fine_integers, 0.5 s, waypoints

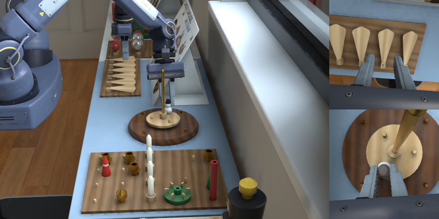R 525 -116 73, 4 -42 -91, -99 -10 0, 17. L 393 186 124, 0 0 -100, 0 -100 0, 30. Base. Camera 442 -1519 743, 5 90 -44, 100 -6 -1
52524,-11553,7321,20868,-18869,4640,1700,39348,18587,12374,-31416,4,25,3000,0,0,0

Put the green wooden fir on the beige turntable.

52649,-11533,8210,20909,-18820,4644,3800,39361,18593,12365,-31403,5,24,3000,-3,-16,-2
